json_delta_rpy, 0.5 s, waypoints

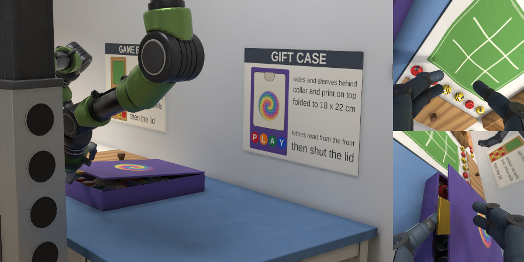R 208 163 104, 70 59 -41, 56 -10 82, 42, tips 0 -30 145, 12 29 147, -12 29 147. L 342 433 156, 11 7 -99, -40 92 2, 43, tips 0 30 145, 12 -30 147, -12 -29 147. Base. Camera -824 -1128 454, 75 64 -16, 65 -76 0

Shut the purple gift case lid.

{"right": {"position": {"x": -2.7, "y": -0.1, "z": -24.1}, "rotation": {"roll": 0.0, "pitch": 0.1, "yaw": 0.0}, "thumb": {"thumb_x": 0.0, "thumb_y": 0.7, "thumb_z": 0.0}, "index": {"index_x": 0.0, "index_y": 0.3, "index_z": 0.0}, "middle": {"middle_x": 0.0, "middle_y": 0.3, "middle_z": 0.1}}, "left": {"position": {"x": 0.1, "y": 0.1, "z": -0.1}, "thumb": {"thumb_x": 0.0, "thumb_y": 0.2, "thumb_z": 0.0}, "index": {"index_x": 0.0, "index_y": -0.1, "index_z": 0.0}, "middle": {"middle_x": 0.0, "middle_y": -0.1, "middle_z": -0.1}}}
